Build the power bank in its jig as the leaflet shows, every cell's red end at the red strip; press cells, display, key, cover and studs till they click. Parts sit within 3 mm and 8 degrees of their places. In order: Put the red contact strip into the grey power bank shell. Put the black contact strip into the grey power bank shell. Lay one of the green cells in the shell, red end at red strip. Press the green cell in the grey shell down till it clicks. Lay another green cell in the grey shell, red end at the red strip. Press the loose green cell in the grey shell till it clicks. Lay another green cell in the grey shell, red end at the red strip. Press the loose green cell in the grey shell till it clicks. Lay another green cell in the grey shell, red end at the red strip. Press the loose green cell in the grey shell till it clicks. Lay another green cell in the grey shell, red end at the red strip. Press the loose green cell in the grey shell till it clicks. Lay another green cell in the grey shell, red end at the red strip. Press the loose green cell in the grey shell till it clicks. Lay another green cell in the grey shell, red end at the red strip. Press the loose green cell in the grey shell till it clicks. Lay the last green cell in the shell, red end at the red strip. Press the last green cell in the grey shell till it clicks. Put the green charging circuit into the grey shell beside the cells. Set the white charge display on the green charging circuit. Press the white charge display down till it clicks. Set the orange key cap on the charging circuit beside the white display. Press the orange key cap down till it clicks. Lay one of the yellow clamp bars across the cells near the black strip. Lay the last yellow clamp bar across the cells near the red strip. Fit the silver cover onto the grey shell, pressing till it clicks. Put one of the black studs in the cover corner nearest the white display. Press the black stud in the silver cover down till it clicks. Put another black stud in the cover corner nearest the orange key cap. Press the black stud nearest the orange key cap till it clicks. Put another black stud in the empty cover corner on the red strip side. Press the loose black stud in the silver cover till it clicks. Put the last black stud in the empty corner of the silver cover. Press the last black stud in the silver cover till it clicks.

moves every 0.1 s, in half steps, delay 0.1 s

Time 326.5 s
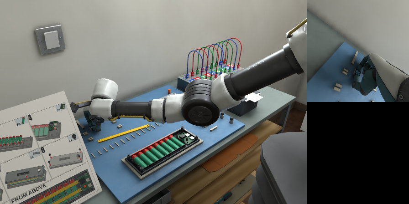C531 R439649447500600500441500581007t518531606i518562608m506544567r490540559l479540554e527590393

R503484497
R503472497
R504462499m500501498r500501499l500501498
R513454496
R536452492
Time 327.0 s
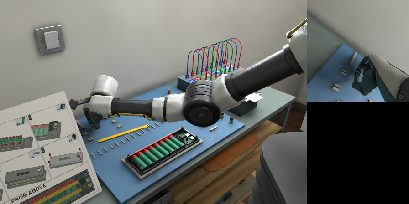C531 R440643446500600500441500581007t518531607i518562608m506545563r490542556l478542551e529592394

R562454484r499502499
R584462480
R599466475500498500500
R610472472
R619478470
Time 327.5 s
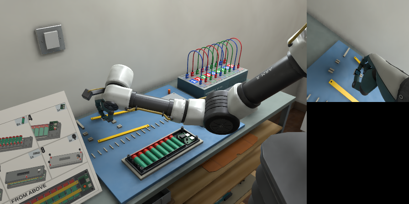C531 R457635443500600501440499580007t518531607i518562608m506545563r490543556l478542551e551605400

R622484470499498499500
R623488469
R623492469
R625498470
R623504472499498499500
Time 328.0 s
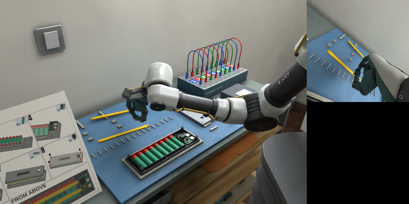C531 R487632436500600501440499580007t518531607i518562608m506545563r490543556l478542551e584606413

R622510470
R619520470
R609526471
R583530475
R556528481499498499500
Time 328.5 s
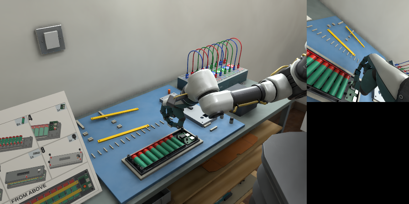C531 R516636430500600501439499579007t518531607i518562608m506545563r490543556l478542551e612585429

R526518490
R509508495
hold
hold
R497498497500500500500
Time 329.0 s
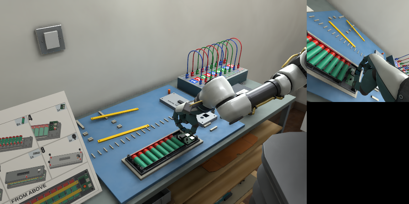C531 R522640428500600500438500579007t518531607i518562608m506545563r490543556l478542551e615583430

hold
hold
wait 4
R497500497
R493502495
hold
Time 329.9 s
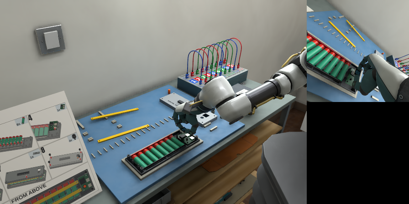C531 R522640428500600500438500579007t518531607i518562608m506545563r490543556l478542551e615584429

R493500495
hold
hold
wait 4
R497506500500502500500
R497512500
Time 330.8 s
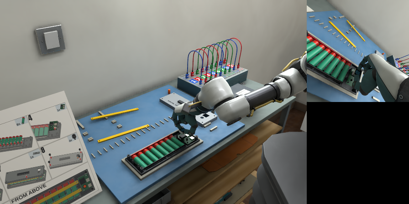C531 R521640428500600500438500579007t518531607i518562608m506545563r490543556l478542551e615586427

R497514500
R497512497
R497510497
R497506497
hold
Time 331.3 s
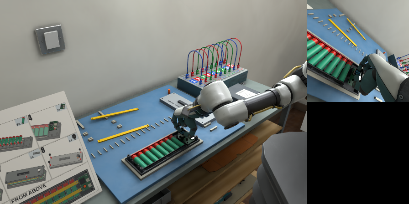C531 R521644428500600500439500579007t518531607i518562608m506545563r490543556l478542551e616591422

R499500499
hold
hold
hold
Rt499502499i500497498
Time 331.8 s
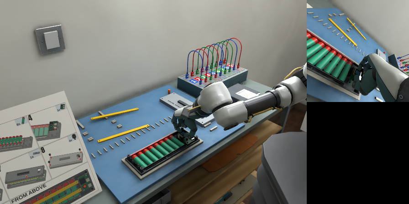C531 R521644428500600500439500579007t518531607i518562608m506545563r490543556l478542551e616591422

Rt500499500i500499500
Rt500498500i500502500
Rt500495501i500504500
Ri500504500
Rt500498500i500504500m500500501r500499501l500500501
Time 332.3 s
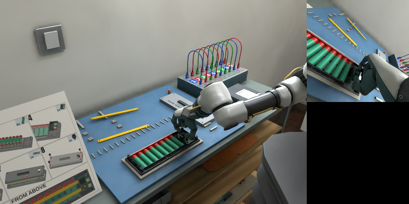C531 R521644428500600500439500579014t518526607i518565608m506545563r490543556l478542551e616591422

Ri500502500m500499505r500498504l500498504
Rm500500506r500499503l500499503
R497494497t499501499i499500499m500500506r500499506l501498505
R497490497m500500506l500500503
R502486493m500499505r500500504l500500503
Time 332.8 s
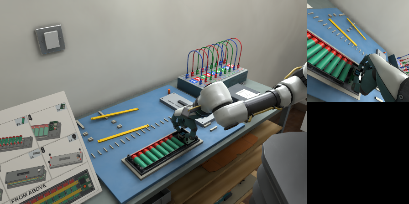C531 R521643428500600500439500579014t517527606i517567608m506544572r490541563l478540557e616590423

R506486486r500500502l501500502
R511490482r500500502
R509498481m500500501
R508506485l500500501
R505514490r500499501
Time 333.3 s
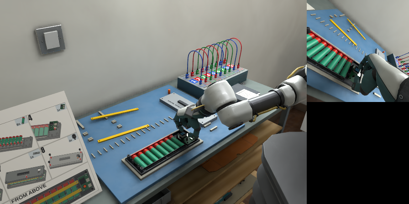C531 R524642425500600500439500579013t517527606i517567608m506543574r490541565l479540559e618591421

R503524497499502499500l500499501
R503528497497502497500
R504530499i500500502
R506528497i499500504
Ri499499505
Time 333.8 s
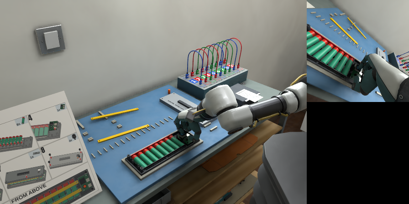C531 R524645425499600500439499580013t517527606i518567604m506543574r490540566l478539560e619594417

Ri499499506
Ri499499507
R504520496i499500508
R503502494497500494500i499500508
R499484496499498496500i499501508
R499476496
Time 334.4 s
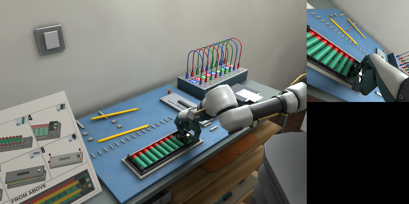C531 R524643425499600501439499580012t517527606i517566608m506543574r490540566l478539560e619592419

R496474501499502499500t500501500i500498501
R488474522503514497500t501503500i501497497
R475478550507528496500i501498496
R461482582510540496500i500499497
R454486604513548496500
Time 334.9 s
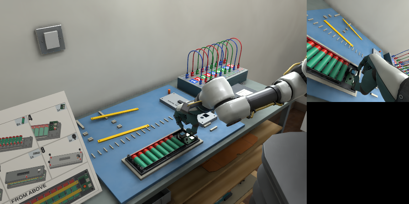C531 R521638432501600503449498586009t518530606i518564609m506543574r490540566l478539560e610589426

R455490617510552496500
R461492620507550496500
R465492624504550496500
R470496625503550497500
R477498626500550497500
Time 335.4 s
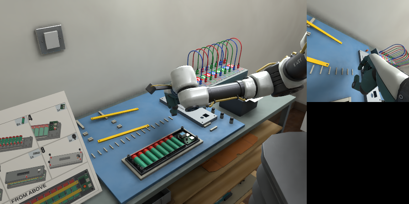C531 R511637462507600507489494599008t518530606i518564608m506543574r490540566l478539560e590592429

R484500628497548500500
R494500627494542503500
R507500629494538505500
R523500626497532508500
R531498620499526511500
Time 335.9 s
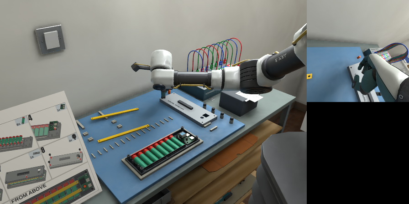C531 R509637493507600499526499596008t518530606i518564608m506543574r490540566l478539560e571588432

R532496595502518511500
R528494566505510509500
R517494533504504504500
R508494512
hold
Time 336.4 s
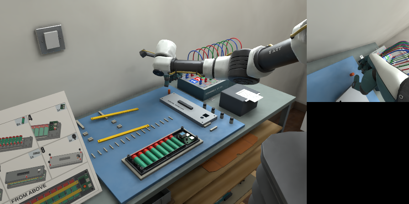C531 R514637512500600499538501593008t518530606i518564608m506543574r490540566l478539560e567583434

hold
hold
R502498496
R504498496
R506496495
hold
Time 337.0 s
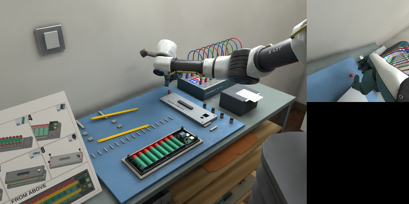C531 R515637512500600500537500593008t518530606i518564608m506543574r490540566l478539560e568583434

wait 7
R501494499
hold
hold
R502494496
hold
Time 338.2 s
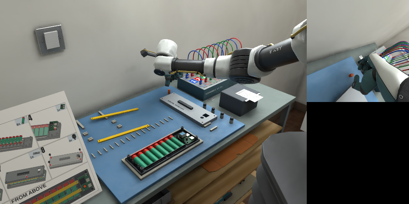C531 R515637512500600500537500593008t518530606i518564608m506543574r490540566l478539560e568583435

hold
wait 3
R500518497
R499538499
R497544497
R499532496
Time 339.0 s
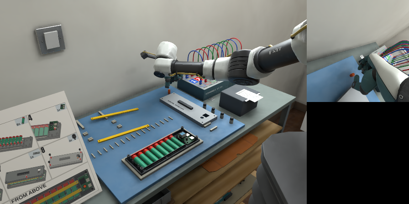C531 R515642512500600499537501593008t518530606i518564608m506543574r490540566l478539560e565585432

R500522494
R502512496t500503500i501495500
hold
Rt500503500i501495500
Rt499503500i500495500
